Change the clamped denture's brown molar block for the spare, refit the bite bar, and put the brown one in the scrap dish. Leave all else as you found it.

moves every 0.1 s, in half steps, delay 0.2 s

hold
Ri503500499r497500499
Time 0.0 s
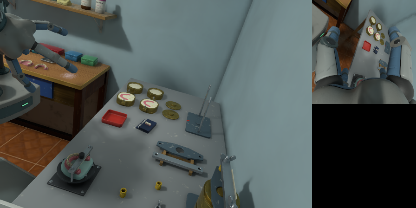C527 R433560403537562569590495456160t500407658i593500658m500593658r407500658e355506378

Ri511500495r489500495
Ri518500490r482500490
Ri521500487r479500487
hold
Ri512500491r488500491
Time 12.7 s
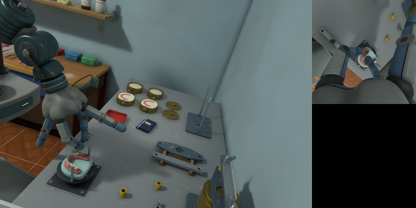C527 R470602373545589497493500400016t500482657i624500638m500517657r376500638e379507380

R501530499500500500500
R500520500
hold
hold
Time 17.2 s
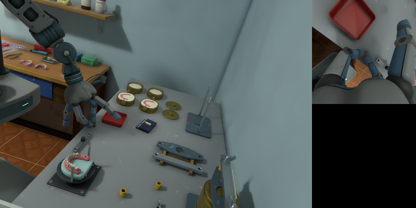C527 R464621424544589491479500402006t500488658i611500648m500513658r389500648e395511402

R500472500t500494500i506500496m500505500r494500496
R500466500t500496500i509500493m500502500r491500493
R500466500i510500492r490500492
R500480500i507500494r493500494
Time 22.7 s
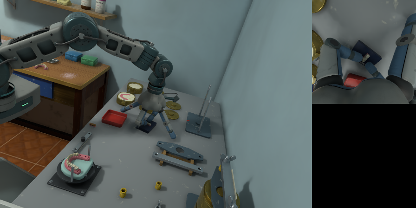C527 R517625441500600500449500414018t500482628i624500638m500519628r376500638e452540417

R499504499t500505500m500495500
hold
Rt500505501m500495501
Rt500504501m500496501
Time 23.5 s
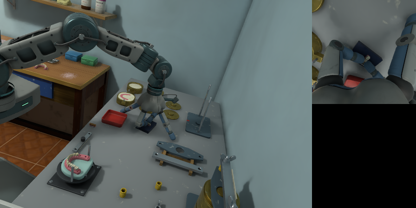C527 R517626441500600500449500414006t500488627i624500638m500513627r376500638e452540417

Ri493500506r507500506
Ri493500505m500498499r507500506
hold
R500500500t500502499i493500505r506500505
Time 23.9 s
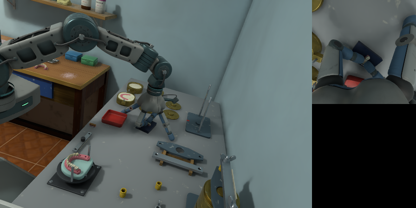C527 R517626440500600500449500414005t500488627i620500642m500512626r380500642e452540417

R500492500
R499478499i493500505r505500504
R496452496i493500505
R492428488i493500504
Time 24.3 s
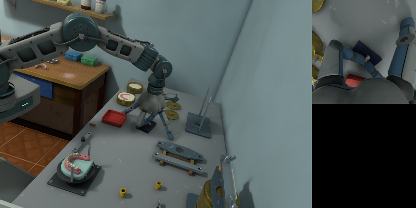C527 R517625440500600500449500414005t500488627i615500645m500512627r384500646e452540417

R483418472500498500500i494500504
R472420455499496501500e462464467
R460432442499490501500i497500502
R453448432496486501500
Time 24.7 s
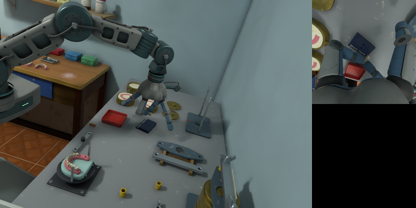C527 R514610436500600500450500413005t500488627i607500651m500512627r387500647e448533414

R450462426496484501500
R446472422497486503500
R445480417497486503500
R445486417497488503500
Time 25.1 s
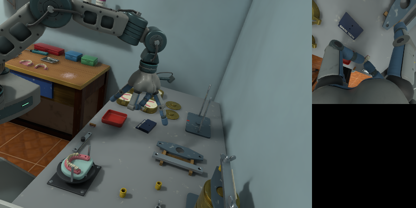C527 R506600423500600498458498409005t500488627i605500652m500512627r387500647e437525405

R444492419497488503500
R444494419496488501500
R445496417496488501500
R445498417497488503500
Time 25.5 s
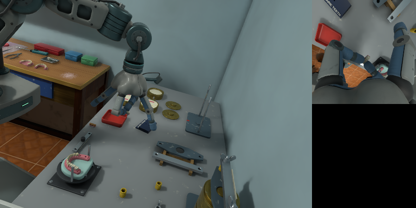C527 R492597403500600496468496405005t500488627i605500652m500512627r387500647e424518395

R445502417497488503500
R444510419497488503500
R446522422496486501500
R450536426496484501500e463502472
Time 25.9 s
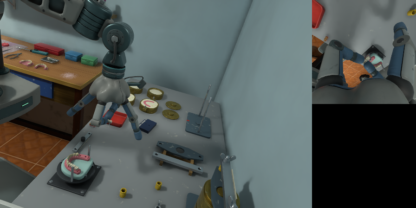C527 R481597385499600493477494403005t500488627i605500652m500512627r387500647e413514388

R461554443
R473564462500496500500
R489554483
R497536494
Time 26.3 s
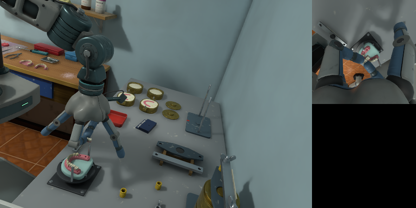C527 R471606371499600491486492401005t500488627i605500652m500512627r387500647e405514382

R500516500
hold
hold
hold
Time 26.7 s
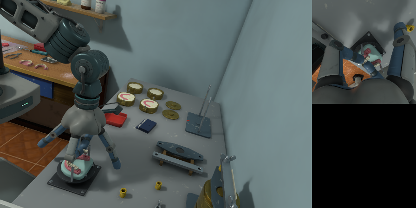C527 R471613369500600492486492401005t500488627i605500652m500512627r387500647e407515380

R500500500
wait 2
R500502500
R501508501
R503510503499498499500
R503510503
R500510500
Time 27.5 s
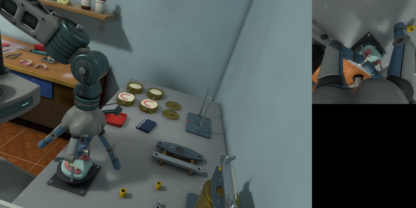C527 R471614369500600492486492401005t500488627i605500652m500512627r387500647e407515380

R500512497
R500512497
R500498500
hold
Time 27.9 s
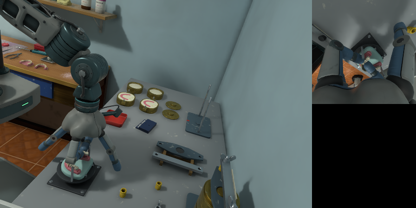C527 R471616369500600491487491401005t500488627i605500652m500512626r387500647e408516380

hold
hold
hold
hold
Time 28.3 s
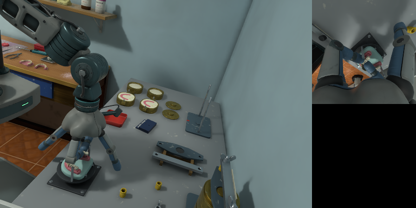C527 R471615370500600491487491401005t500488627i605500652m500513626r387500647e408516380

hold
R500500500500498503500
R500498500501496504500
R501502499
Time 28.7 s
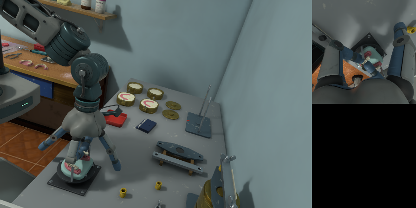C527 R471615370500600491487491401005t500488627i605500652m500513627r387500647e408516380

R501506499500498500500
R500508500
R500510500
R500510500
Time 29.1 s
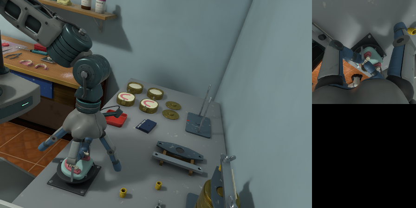C527 R471616369499600491490491401005t500488627i605500652m500513626r387500647e409516380

R500506500
R500500500m500499501
hold
hold
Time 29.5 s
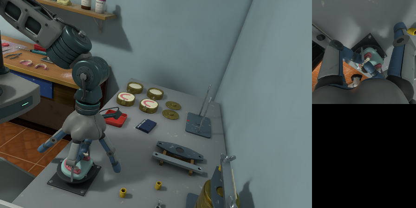C527 R471617369499600491490491401005t500488627i605500652m500512626r387500647e409516380

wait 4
Rt500501500m500499500
Rt500499500m500501500
R501500501t500497500m500503500
R501492501t500495500m500505500
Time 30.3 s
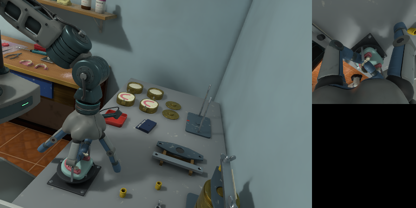C527 R471617369499600491490491401005t500488627i605500652m500513626r387500647e409516380

R500480500
R500462500t500497500i505500497r497500498
R500446500t500498500i512500492r493500495
R500438500i514500490
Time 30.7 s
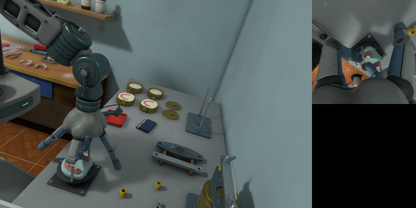C527 R471614369499600491490491401015t500483627i605500652m500517627r387500647e408516380

R500440500i511500491m500501501r494500495
R500456500i508500493r495500495
R500474500i505500496r496500496
R500488500i504500497
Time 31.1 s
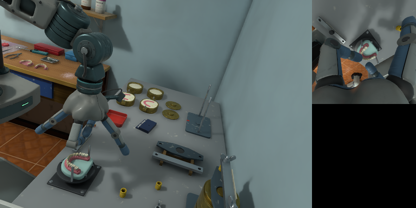C527 R471601369499600491490491401017t500482627i619500642m500518627r380500641e404513381

R500496500i501500499
Ri501500499r499500499
hold
Rt500499501m500500501
Rt500492511m500507511
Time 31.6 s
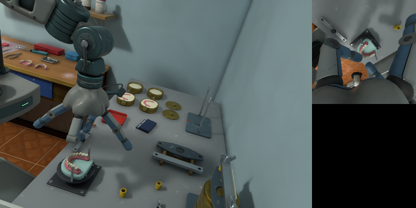C527 R471599369499600491490491401017t500482627i623500638m500519627r377500638e403512381

Rt500472527m500529527
Rt500448530m500557530
Rt500440517m500561519
Rt500454503m500548504
Rt500477497m500526497
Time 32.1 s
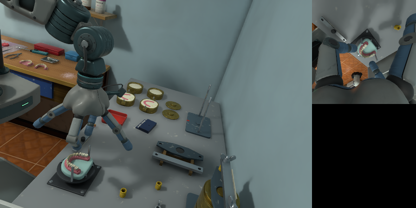C527 R471599369499600491490491401073t500452655i624500638m500545654r376500638e404512381

Rt500492498
hold
R500500503t500505500m500495500
R498502510500502494500t500512500m500488500
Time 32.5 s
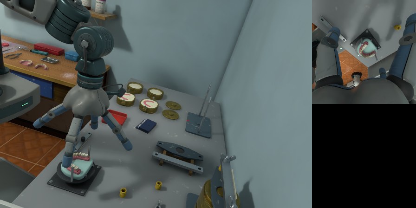C527 R471599369499600491490491401160t500407658i624500638m500592658r376500638e404512381

R495504521500502489500t500511500
R490506531501502486500t500510499m500490499
R489508535501502483500t500510499m500490499
R490510536501502483500t500511500m500489500
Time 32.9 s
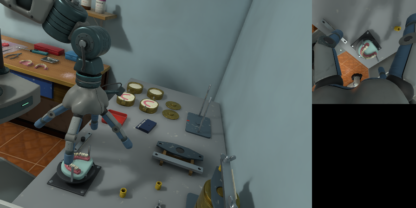C527 R471599372503600491488492401146t500418658i624500638m500583658r376500638e401511382

R489510535501504483500t500512500m500488500
R490510536499504482500t500512500m500488500
R489510538501502480500t500512500m500488500
R489510538501502483500t500512500m500488500
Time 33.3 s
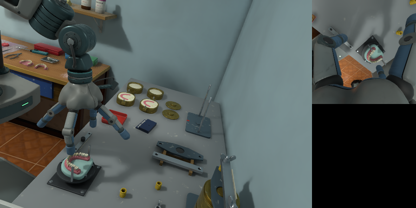C527 R469602379515599491485494401120t500431658i624500638m500570658r376500638e393509383

R490510536501502486500t500512500m500488500
R492512535501502486500t500512500m500488500
R490514536502502485500t500512500m500488500
R489516535501502483500t500512500m500488500
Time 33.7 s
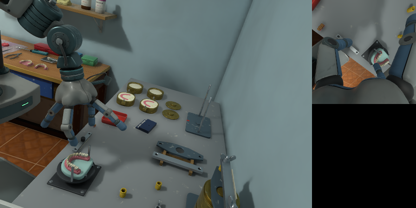C527 R467604387527596491483496402090t500447658i624500638m500556658r376500638e386507385

R490520534499502482500t500512500m500488500
R493526528501502483500t500512500m500487500
R493528522501502486500t500512500m500487500
R495528513t500512500m500487500
